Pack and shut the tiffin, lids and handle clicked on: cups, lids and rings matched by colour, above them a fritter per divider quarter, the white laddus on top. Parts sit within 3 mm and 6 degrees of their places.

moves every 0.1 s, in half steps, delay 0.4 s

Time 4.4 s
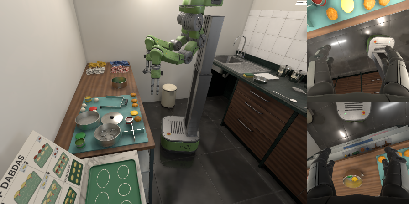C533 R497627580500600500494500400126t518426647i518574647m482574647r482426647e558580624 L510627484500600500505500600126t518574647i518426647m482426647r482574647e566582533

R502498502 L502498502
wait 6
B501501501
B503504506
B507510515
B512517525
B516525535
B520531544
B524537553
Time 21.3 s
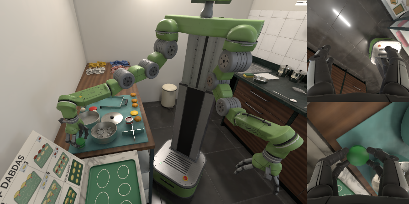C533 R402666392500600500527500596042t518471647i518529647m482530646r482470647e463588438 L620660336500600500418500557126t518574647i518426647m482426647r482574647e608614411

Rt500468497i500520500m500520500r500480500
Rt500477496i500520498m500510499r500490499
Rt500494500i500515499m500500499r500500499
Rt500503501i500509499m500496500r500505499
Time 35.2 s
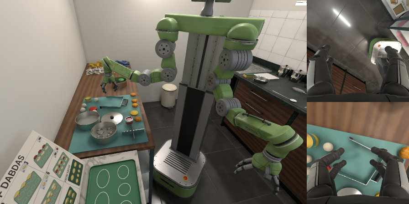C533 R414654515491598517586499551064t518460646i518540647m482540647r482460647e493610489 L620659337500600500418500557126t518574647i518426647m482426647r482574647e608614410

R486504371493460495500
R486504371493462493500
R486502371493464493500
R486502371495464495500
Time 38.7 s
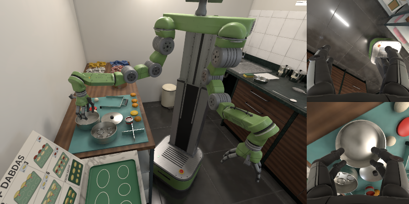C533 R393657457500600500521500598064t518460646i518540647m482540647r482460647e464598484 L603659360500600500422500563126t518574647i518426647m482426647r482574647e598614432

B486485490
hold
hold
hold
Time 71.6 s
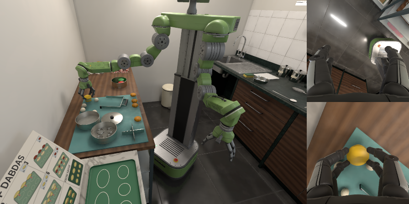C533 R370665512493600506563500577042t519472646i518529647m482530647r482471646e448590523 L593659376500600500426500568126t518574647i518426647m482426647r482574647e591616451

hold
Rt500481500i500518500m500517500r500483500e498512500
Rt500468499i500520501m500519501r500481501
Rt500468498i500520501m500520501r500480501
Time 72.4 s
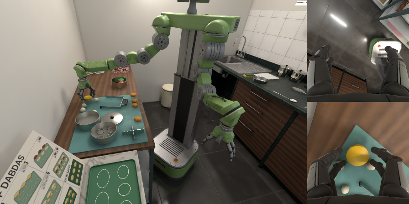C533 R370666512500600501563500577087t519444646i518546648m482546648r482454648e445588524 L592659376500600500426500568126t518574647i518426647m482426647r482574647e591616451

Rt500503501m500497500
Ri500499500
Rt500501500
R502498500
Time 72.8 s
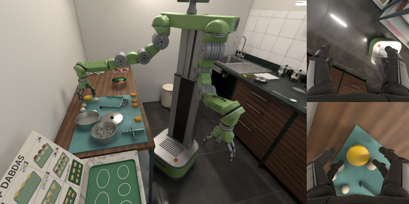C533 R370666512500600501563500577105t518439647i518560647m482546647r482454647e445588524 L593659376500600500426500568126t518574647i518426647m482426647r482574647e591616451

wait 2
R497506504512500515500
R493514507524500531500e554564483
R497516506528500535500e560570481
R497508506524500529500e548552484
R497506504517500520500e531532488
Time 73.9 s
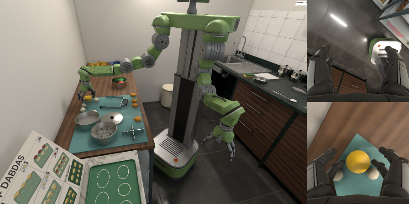C533 R367669514476595520563500577102t518441647i518559647m482544647r482456647e457602520 L593660376500600500426500568126t518574647i518426647m482426647r482574647e591616451

hold
hold
hold
Rm500492500r500508500
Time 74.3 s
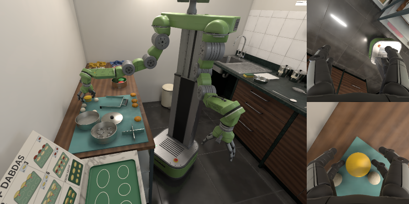C533 R366670514473593523563500577102t518441647i518559647m482544647r482456647e458603520 L592659376500600500426500568126t518574647i518426647m482426647r482574647e591616451

Rm500484500r500516500
Rm500484500r500516500
Rm500489500r500512500
Rm500492500r500507500
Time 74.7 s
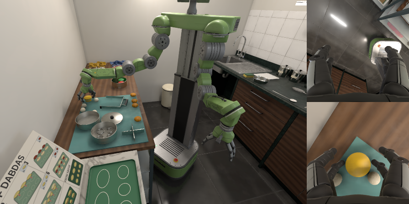C533 R367670514473593523563500577102t518441647i518559647m482543647r482457647e458603520 L593659376500600500426500568126t518574647i518426647m482426647r482574647e591616451

Rm500488498r500511499
Rm500483497r500515497
Rm500481495r500519496
Rm500481495r500519495
Rm500481495
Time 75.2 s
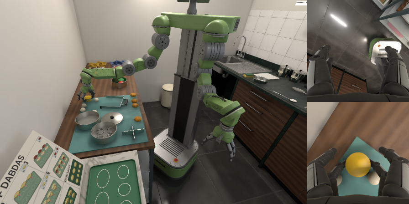C533 R367670514473593523563500577102t518441647i518559647m482530648r482470648e458603520 L593659376500600500426500568126t518574647i518426647m482426647r482574647e591616451

Rr500519495
hold
R502496502
R504476503500498500500
R507454511500494500500
R518442536500488500500
R532444563500482500500
R543456586500476500500
R550468601500470500500
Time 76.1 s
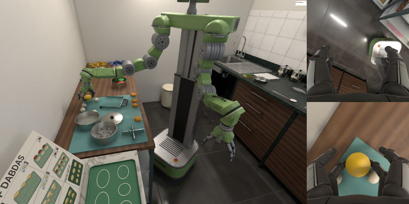C533 R367664516472593522561500579102t518441647i518559647m482530648r482470648e460603520 L592659376500600500426500568126t518574647i518426647m482426647r482574647e591616451

R553480606502466500500
R553484606502466500500
R553486606500464498500
R553484606500462498500
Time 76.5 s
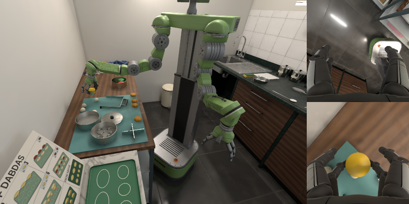C533 R375656531468593517547500588102t518441647i518559647m482530648r482470648e471607530 L593659376500600500426500568126t518574647i518426647m482426647r482574647e591616451

R553484608502462500500
R555484606502464500500
R555484606500466500500
R553486602500468498500
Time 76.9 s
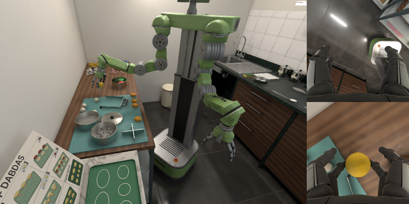C533 R387653556464593507519500598102t518441647i518559647m482530648r482470648e483610539 L593659376500600500426500568126t518574647i518426647m482426647r482574647e591616451

R550490595502472498500
R542490584502476500500
R534496566500482500500
R526500551500488500500
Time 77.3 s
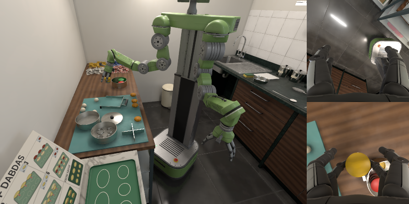C533 R397650575464593499497500600102t518441647i518559647m482530648r482470648e489609547 L593659376500600500426500568126t518574647i518426647m482426647r482574647e591616451

R518504534502494498500
R513504521502496498500
R507506511
R505506505
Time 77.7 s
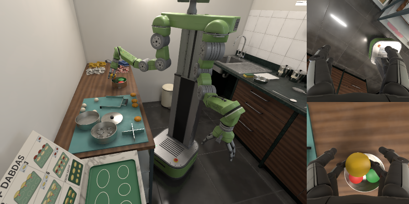C533 R405650591464593493483500598102t518441647i518559647m482530648r482470648e490607553 L593659377500600500426500568126t518574647i518426647m482426647r482574647e591616451

R502504504
R502502502
hold
hold
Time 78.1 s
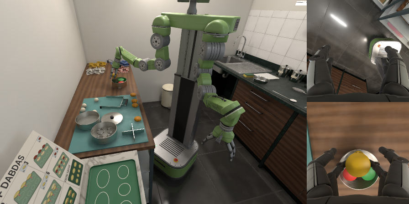C533 R406651593465593493481500598102t518441647i518559647m482530648r482470648e490607554 L593659376500600500426500568126t518574647i518426647m482426647r482574647e591616451

hold
R504520502499498506500
R504544502497498512500
R506550501497500512500
R504540503499500510500
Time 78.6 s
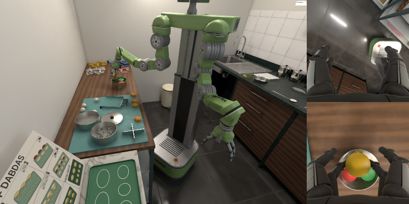C533 R406652593465593494482500598102t518441647i518559647m482530648r482470648e490608554 L593659376500600500426500568126t518574647i518426647m482426647r482574647e591616451

R504536502499500510500
R504532500
R504528500
R502522500
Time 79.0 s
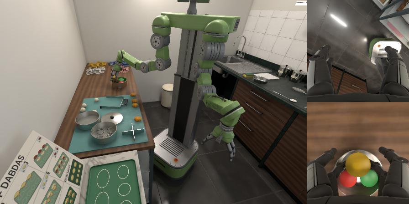C533 R406660593459591492481500598102t518441647i518559647m482530648r482470648e493615553 L593659376500600500426500568126t518574647i518426647m482426647r482574647e591616451

R502514500
R504506500
R508502501
R506500501500500498500
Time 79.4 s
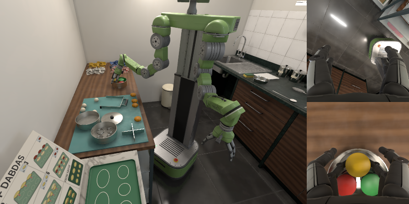C533 R406667593456589492481500598102t518441647i518559647m482530648r482470648e494625553 L592659377500600500426500568126t518574647i518426647m482426647r482574647e591616451

R500502500501500490500
R496504500502500486500
R494506499502500486500
R496504500503500492500
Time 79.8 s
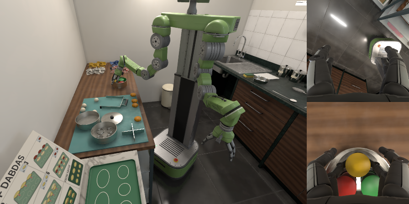C533 R407668593456589492481500598102t518441647i518559647m482530648r482470648e494627553 L593659376500600500426500568126t518574647i518426647m482426647r482574647e591616451

hold
R502498500
hold
hold
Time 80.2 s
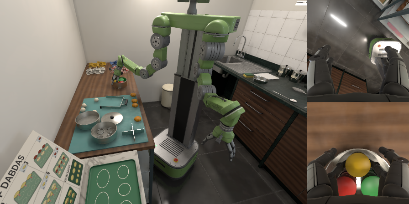C533 R406670593464593493481500598102t518441647i518559647m482530648r482470648e490625554 L592659377500600500426500568126t518574647i518426647m482426647r482574647e591616451

hold
hold
R500500500
hold
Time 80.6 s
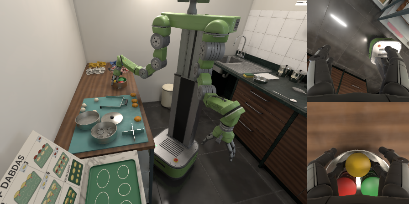C533 R406670593464593493481500598102t518441647i518559647m482530648r482470647e490625554 L593659376500600500426500568126t518574647i518426647m482426647r482574647e591616451

hold
Rm500502500r500499500
Rm500516500r500484500
Rm500517500r500483500
Rm500516499r500483499
R502500500m500503499r500497499
Rm500497499r500504499
Rm500493499r500509499
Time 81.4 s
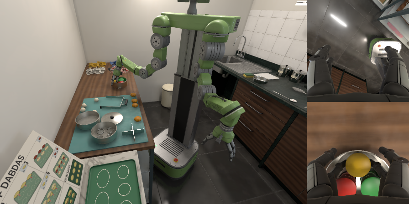C533 R406670593465593493481500598102t518441647i518559647m482543648r482456648e490625554 L593659376500600500426500568126t518574647i518426647m482426647r482574647e591616451

Rm500494499r500506499
Rm500498500r500502500
Rm500501500r500498500
hold
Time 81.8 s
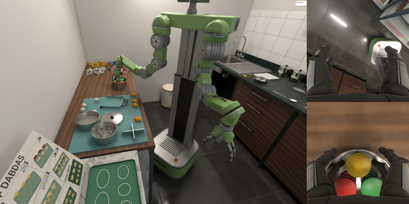C533 R406670593464593493481500598102t518441647i518559647m482541647r482460647e490625554 L593659376500600500426500568126t518574647i518426647m482426647r482574647e591616451

hold
R502474500m500501500
R502452500500502498500
R500438502501510494500
R502442500500520486500
R504454502501534476500
